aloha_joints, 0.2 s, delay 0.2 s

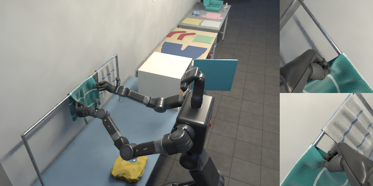R joints 53 6 -24 70 -19 -39 128, 765 -125 439, 83 56 -4, 56 -83 -3, 0, tips 17 39 125, 22 51 126, 6 51 126, -13 47 122, -28 50 109. L joints 58 10 -37 68 -16 -40 140, 768 103 437, 81 -58 -5, -58 -81 3, 0, tips 16 -38 125, 22 -51 126, 4 -47 126, -13 -47 122, -28 -49 110. Torso joints 393. Base. Camera -148 1121 1439, 33 -75 -58, -92 -39 -2
[1.015, 0.179, -0.647, 1.181, -0.286, -0.706, 2.439, 0.00, 0.016, -0.038, 0.125, 0.022, -0.051, 0.126, 0.004, -0.047, 0.126, -0.013, -0.047, 0.122, -0.028, -0.049, 0.110, 0.929, 0.099, -0.420, 1.222, -0.327, -0.683, 2.240, 0.00, 0.017, 0.039, 0.125, 0.022, 0.051, 0.126, 0.006, 0.051, 0.126, -0.013, 0.047, 0.122, -0.028, 0.050, 0.109, 0.393, 0.000, 0.000, 0.000]

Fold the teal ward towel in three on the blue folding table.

[0.970, 0.274, -0.647, 1.514, -0.107, -1.008, 2.322, 0.00, 0.022, -0.084, 0.097, 0.017, -0.023, 0.111, 0.006, -0.034, 0.117, -0.013, -0.046, 0.122, -0.027, -0.049, 0.110, 0.876, 0.186, -0.461, 1.541, -0.168, -0.993, 2.156, 0.00, 0.022, 0.086, 0.096, 0.018, 0.023, 0.111, 0.005, 0.037, 0.118, -0.013, 0.048, 0.122, -0.028, 0.049, 0.109, 0.393, 0.000, 0.000, 0.000]
